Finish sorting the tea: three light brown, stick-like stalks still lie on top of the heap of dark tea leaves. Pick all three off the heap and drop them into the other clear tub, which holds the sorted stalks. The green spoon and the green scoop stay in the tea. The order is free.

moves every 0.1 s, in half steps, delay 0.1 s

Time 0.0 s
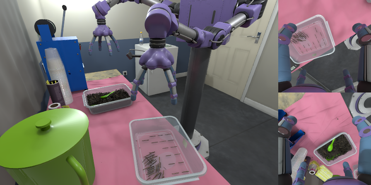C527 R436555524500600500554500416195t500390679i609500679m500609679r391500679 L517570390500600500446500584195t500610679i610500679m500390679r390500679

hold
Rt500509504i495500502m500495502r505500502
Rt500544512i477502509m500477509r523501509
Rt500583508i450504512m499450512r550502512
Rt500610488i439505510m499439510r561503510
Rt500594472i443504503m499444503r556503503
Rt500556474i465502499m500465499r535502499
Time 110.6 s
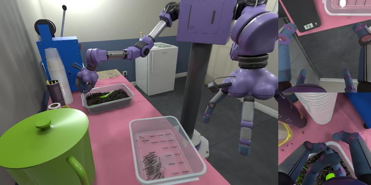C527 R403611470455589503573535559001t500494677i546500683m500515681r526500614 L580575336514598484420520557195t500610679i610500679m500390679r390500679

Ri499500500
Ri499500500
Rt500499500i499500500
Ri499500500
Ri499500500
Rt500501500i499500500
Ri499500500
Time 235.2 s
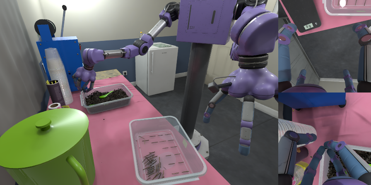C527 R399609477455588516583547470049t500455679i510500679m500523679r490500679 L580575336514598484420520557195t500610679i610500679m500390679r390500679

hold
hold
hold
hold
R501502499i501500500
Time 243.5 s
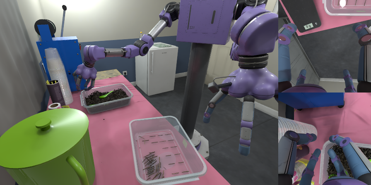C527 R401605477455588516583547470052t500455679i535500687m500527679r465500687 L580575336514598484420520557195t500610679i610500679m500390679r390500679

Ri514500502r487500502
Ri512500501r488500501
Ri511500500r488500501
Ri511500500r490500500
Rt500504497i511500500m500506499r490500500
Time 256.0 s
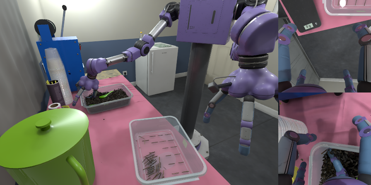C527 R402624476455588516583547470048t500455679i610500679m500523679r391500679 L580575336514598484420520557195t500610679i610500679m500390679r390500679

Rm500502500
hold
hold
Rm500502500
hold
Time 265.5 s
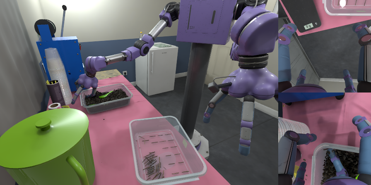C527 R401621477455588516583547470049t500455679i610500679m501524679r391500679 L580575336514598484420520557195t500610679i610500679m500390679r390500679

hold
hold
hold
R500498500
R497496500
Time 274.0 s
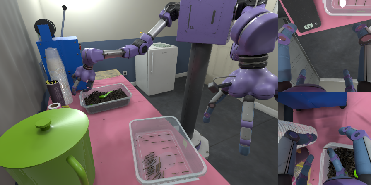C527 R398609478455588516583547470048t500455679i568500685m501523680r432500685 L580575336514598484420520557195t500610679i610500679m500390679r390500679

Ri496500500r504500500
Ri496500500r504500500
Ri496500500r504500500
Ri496500500r504500500
Ri496500500r504500500
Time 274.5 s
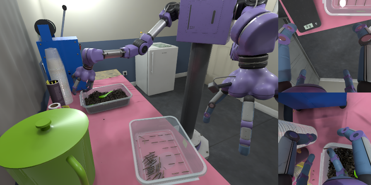C527 R398609478455588516583547470048t500455679i563500685m501523680r438500686 L580575336514598484420520557195t500610679i610500679m500390679r390500679

Ri496500500r504500500
Ri496500500r504500500
Ri496500500r504500500
Ri496500500r504500500
Ri496500499r504500499
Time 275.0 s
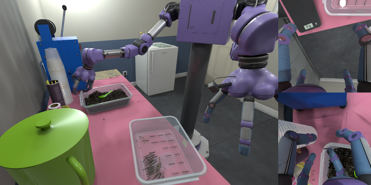C527 R398609478455588516583547470048t500455679i557500685m501523680r443500686 L580575336514598484420520557195t500610679i610500679m500390679r390500679

Ri496500499r504500499
Ri496500499r504500499
Ri496500499r504500499
Ri496500499r504500499
Ri496500499r504500499
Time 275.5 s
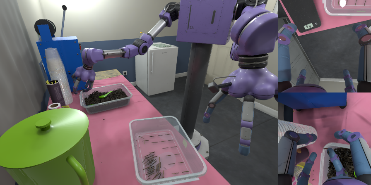C527 R398609478455588516583547470048t500455679i552500684m501523680r448500684 L580575336514598484420520557195t500610679i610500679m500390679r390500679

Ri496500499r504500499
Ri496500499r504500499
Rr504500499
Ri497500500
Rr503500500
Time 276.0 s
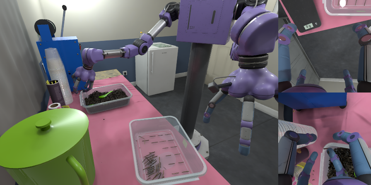C527 R398609478455588516583547470048t500455679i546500683m501523680r454500683 L580575336514598484420520557195t500610679i610500679m500390679r390500679

Ri498500500
Ri497500500r503500500
Rr503500499
Ri497500499r503500499
Ri497500499r503500499
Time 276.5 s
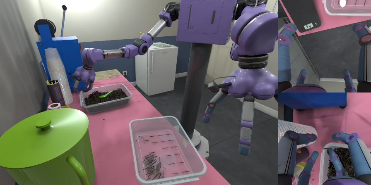C527 R398609478455588516583547470048t500455679i543500683m501523680r458500683 L580575336514598484420520557195t500610679i610500679m500390679r390500679

Ri497500499
Rr502500500
Ri498500500r502500500
Ri498500500
Ri498500500r502500500
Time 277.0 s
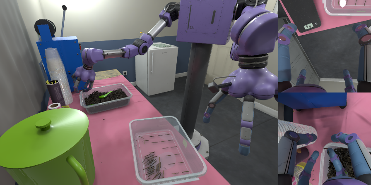C527 R398609478455588516583547470048t500455679i540500682m501523680r461500682 L580575336514598484420520557195t500610679i610500679m500390679r390500679

Ri497500500r503500500
hold
Ri497500499r503500499
Ri497500499r503500499
Ri497500499r503500499
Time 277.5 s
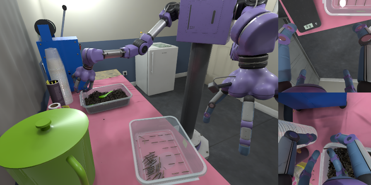C527 R398609478455588516583547470048t500455679i536500682m501523680r464500682 L580575336514598484420520557195t500610679i610500679m500390679r390500679

Ri498500500r502500500
hold
Ri498500500r502500500
hold
hold
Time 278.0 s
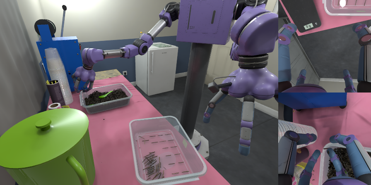C527 R398609478455588516583547470048t500455679i534500681m501523680r467500681 L580575336514598484420520557195t500610679i610500679m500390679r390500679

Ri498500500r502500500
hold
hold
Ri498500500r502500500
hold
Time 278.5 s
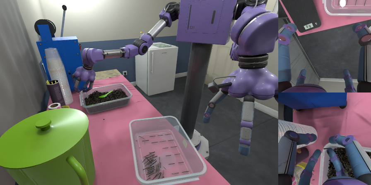C527 R398609478455588516583547470048t500455679i531500681m501523680r469500681 L580575336514598484420520557195t500610679i610500679m500390679r390500679

hold
Ri498500500r502500500
hold
hold
Ri498500500r502500500
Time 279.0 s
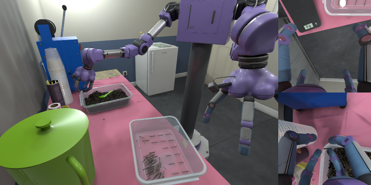C527 R398609478455588516583547470048t500455679i529500681m501523680r472500681 L580575336514598484420520557195t500610679i610500679m500390679r390500679

hold
hold
Ri498500500r502500500
hold
hold
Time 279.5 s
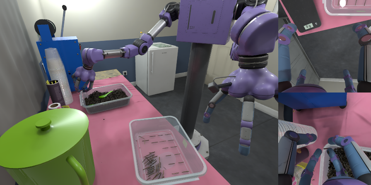C527 R398609478455588516583547470048t500455679i527500681m501523680r474500681 L580575336514598484420520557195t500610679i610500679m500390679r390500679

Ri498500500r502500500
hold
hold
Ri498500500r502500500
hold
hold
Ri498500500r502500500
hold
hold
Ri498500500r502500500
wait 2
Ri498500500r502500500
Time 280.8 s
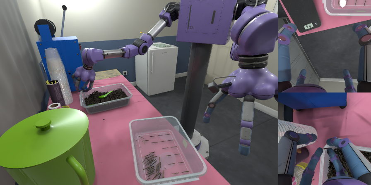C527 R398609478455588516583547470048t500455679i521500681m501523680r480500681 L580575336514598484420520557195t500610679i610500679m500390679r390500679

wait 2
Ri498500500r502500500
Rr502500499
Ri498500499r503500499
Ri497500499r503500499
Ri497500499
Rr502500499
Ri497500499r503500499
Ri497500499
hold
Ri497500499r503500499
Ri497500499
Ri497500499r503500499
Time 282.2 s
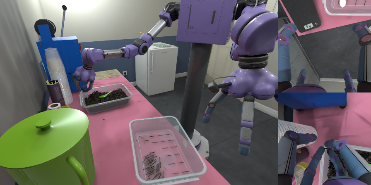C527 R398609478455588516583547470048t500455679i512500679m501523680r489500679 L580575336514598484420520557195t500610679i610500679m500390679r390500679

Ri497500499r503500499
Ri497500498r503500499
Rr503500499
Ri498500499
Ri498500499r501499499
Ri498500500
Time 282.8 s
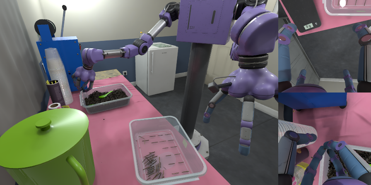C527 R398609478455588516583547470048t500455679i509500678m501523680r492500678 L580575336514598484420520557195t500610679i610500679m500390679r390500679

hold
Ri498501499
Rr502500499
Ri499501499
hold
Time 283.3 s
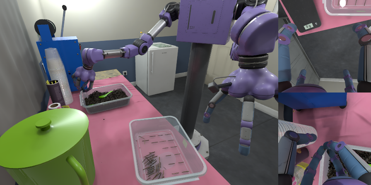C527 R398609478455588516583547470048t500455679i508500678m501523680r491499678 L580575336514598484420520557195t500610679i610500679m500390679r390500679

Ri499500500r501501500
Ri499499499m499498500r501501499
Rr502502499
Ri499499499
Rm500499500
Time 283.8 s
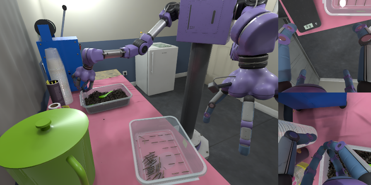C527 R398609478455588516583547470048t500455679i508500677m500523680r492500678 L580575336514598484420520557195t500610679i610500679m500390679r390500679

Ri498501499
Rr502500499
hold
hold
hold
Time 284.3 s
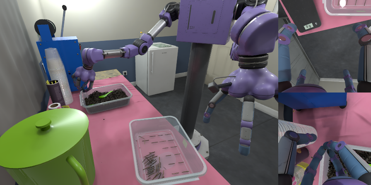C527 R398609478455588516583547470048t500455679i508500677m500523680r492500678 L580575336514598484420520557195t500610679i610500679m500390679r390500679

hold
hold
R500500500
hold
hold
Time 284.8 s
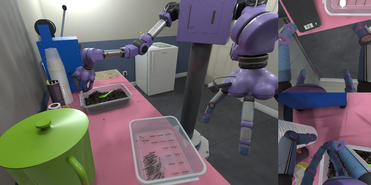C527 R398609478455588516583547470048t500455679i508500677m500523680r492500678 L580575336514598484420520557195t500610679i610500679m500390679r390500679

hold
R501500501
R503500500
hold
hold
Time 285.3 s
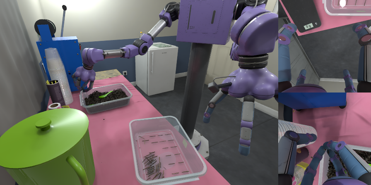C527 R398609478455588516583547470048t500455679i508500677m500523680r493500677 L580575336514598484420520557195t500610679i610500679m500390679r390500679

Ri500501500r500499500
hold
hold
Ri499500500r499500500
hold
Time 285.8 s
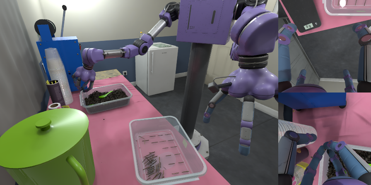C527 R398609478455588516583547470048t500455679i508500677m500523680r492499678 L580575336514598484420520557195t500610679i610500679m500390679r390500679

R501500499r500501500
hold
hold
hold
hold
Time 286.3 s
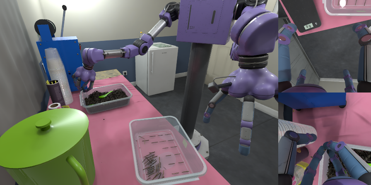C527 R398609478455588516583547470048t500455679i507500678m500523680r492500678 L580575336514598484420520557195t500610679i610500679m500390679r390500679

hold
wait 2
Rr501500499
hold
hold
Rr501500500
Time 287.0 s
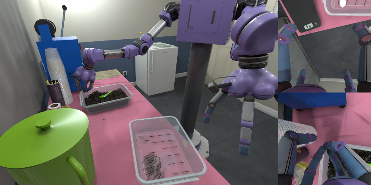C527 R398609478455588516583547470048t500455679i507500678m500523680r492500677 L580575336514598484420520557195t500610679i610500679m500390679r390500679

hold
Rr501501500
Ri501500500
Rr502501499
hold
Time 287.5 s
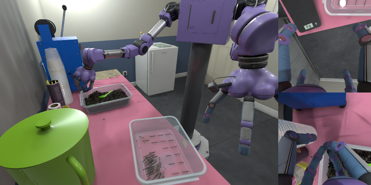C527 R398609478455588516583547470048t500455679i508500678m500523680r492500678 L580575336514598484420520557195t500610679i610500679m500390679r390500679

hold
Ri499500500r500501499
Rr499500500
hold
Rr499500501
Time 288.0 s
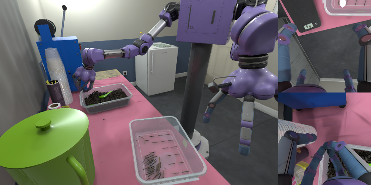C527 R398609478455588516583547470048t500455679i508500678m500523680r492500677 L580575336514598484420520557195t500610679i610500679m500390679r390500679

hold
hold
Rr501500500
Rr501500499
hold
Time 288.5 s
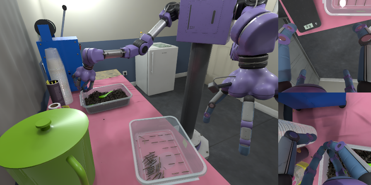C527 R398609478455588516583547470048t500455679i508500678m500523680r492500678 L580575336514598484420520557195t500610679i610500679m500390679r390500679

hold
hold
Rr501500500
hold
hold
hold
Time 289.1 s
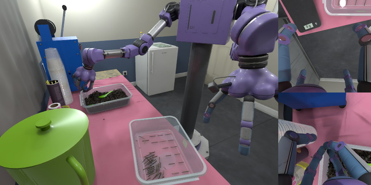C527 R398609478455588516583547470048t500455679i508500678m500523680r492500678 L580575336514598484420520557195t500610679i610500679m500390679r390500679

Ri501500500
Ri501501500
hold
Ri499500499
hold
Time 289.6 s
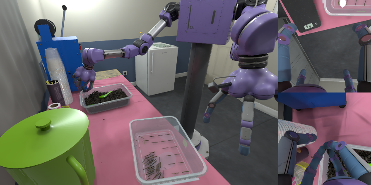C527 R398609478455588516583547470048t500455679i509500678m500523680r492500678 L580575336514598484420520557195t500610679i610500679m500390679r390500679

hold
hold
Ri499500500
Rr499500500
Ri499501500m500498500
hold
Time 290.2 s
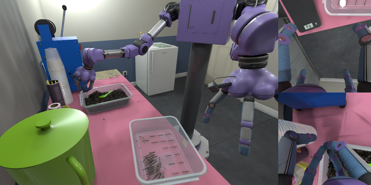C527 R398609478455588516583547470048t500455679i508500678m500523680r492500678 L580575336514598484420520557195t500610679i610500679m500390679r390500679

hold
Rr501500500
hold
hold
Ri500500499r501500499
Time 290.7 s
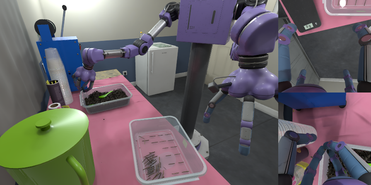C527 R398609478455588516583547470047t500455679i508500678m500522681r492500678 L580575336514598484420520557195t500610679i610500679m500390679r390500679

Ri501500500
hold
Rr502501499
Ri498500500
hold
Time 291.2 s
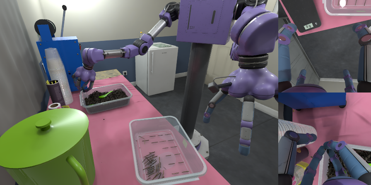C527 R398609478455588516583547470047t500455679i509500678m500522681r492500677 L580575336514598484420520557195t500610679i610500679m500390679r390500679

Rr501501500
Ri498500499
Ri500500499
Ri501501500r501500499
Ri502501500
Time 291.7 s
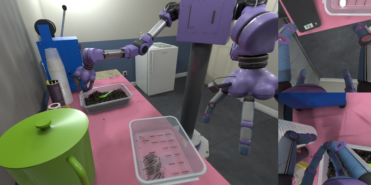C527 R398609478455588516583547470047t500455679i508500678m500522681r492500678 L580575336514598484420520557195t500610679i610500679m500390679r390500679

Ri500501500
R501500499i499501499
Ri497501499
Ri496500498
hold
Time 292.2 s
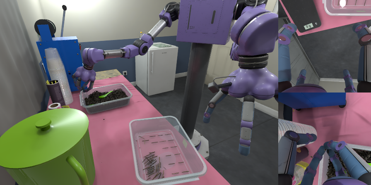C527 R399609477455588516583547470047t500455679i508501678m500522681r493500677 L580575336514598484420520557195t500610679i610500679m500390679r390500679

Ri497499498
hold
hold
R503500500i499500500r501500500
Ri500501500
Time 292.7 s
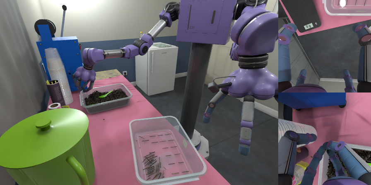C527 R399609477455588516583547470047t500455679i507499677m500522681r492500677 L580575336514598484420520557195t500610679i610500679m500390679r390500679

R500500500
Ri501501500
Ri501501501r500500499
Ri501501501r499500500
hold
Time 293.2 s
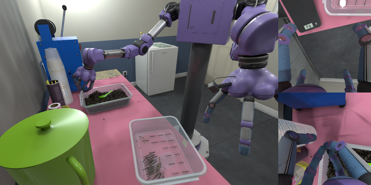C527 R399609477455588516583547470047t500455679i508500678m500522681r493500677 L580575336514598484420520557195t500610679i610500679m500390679r390500679

hold
Ri499500499
Rr501500500
hold
Ri499499499
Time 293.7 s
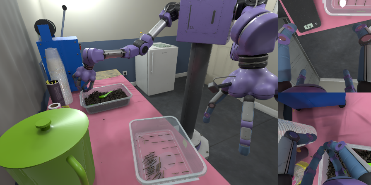C527 R399609477455588516583547470047t500455679i508500677m500522681r492500678 L580575336514598484420520557195t500610679i610500679m500390679r390500679

hold
Ri498499499m500502500
Rm499498500r501501499
Ri498500500
Ri500501500
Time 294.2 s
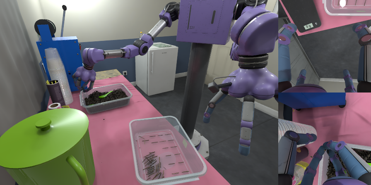C527 R399609477455588516583547470047t500455679i507499677m500522681r492500677 L580575336514598484420520557195t500610679i610500679m500390679r390500679

Ri501501501
Ri501502500
Ri502502501r502500499
Ri501502500
Ri500501500
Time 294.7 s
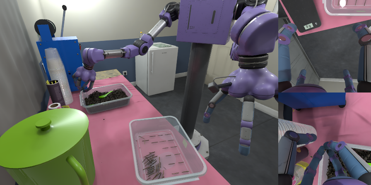C527 R399609477455588516583547470046t500455679i508501678m500521681r492500677 L580575336514598484420520557195t500610679i610500679m500390679r390500679

Ri499500499
hold
hold
hold
hold
R500500500
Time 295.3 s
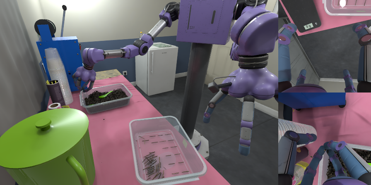C527 R399609477455588516583547470046t500455679i508501677m500521681r493500677 L580575336514598484420520557195t500610679i610500679m500390679r390500679

hold
R501500499
hold
hold
hold
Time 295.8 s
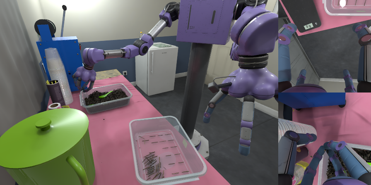C527 R399609477455588516583547470046t500455679i508501677m500521681r493500677 L580575336514598484420520557195t500610679i610500679m500390679r390500679

hold
hold
R501500501
hold
R501500499
hold
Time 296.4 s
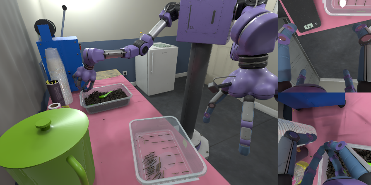C527 R399609477455588516583547470046t500455679i508501677m500521681r493500677 L580575336514598484420520557195t500610679i610500679m500390679r390500679

Ri499499500r500501500
Ri498498500
Rr499501501
Ri499500500
hold
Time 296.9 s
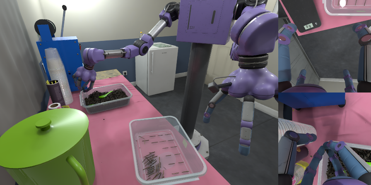C527 R399609477455588516583547470046t500455679i507499678m500521681r492500677 L580575336514598484420520557195t500610679i610500679m500390679r390500679

Rm500498499
Rm501498500r501500499
hold
Ri501501500
Ri502501500r501500499
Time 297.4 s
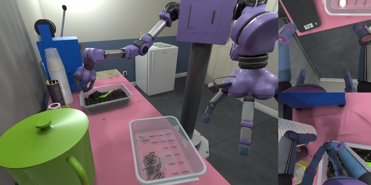C527 R399609477455588516583547470045t500455679i507499678m500520681r492500678 L580575336514598484420520557195t500610679i610500679m500390679r390500679

Ri502502500r502500499
Ri501502500
Ri499502500r502500499
Ri497501499
Ri497500499
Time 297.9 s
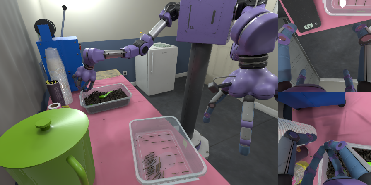C527 R399609477455588516583547470045t500455679i509501678m501520682r493500677 L580575336514598484420520557195t500610679i610500679m500390679r390500679

Ri497499499r501500500
Ri497498499
Ri497498498
Ri498499499r500501500
hold
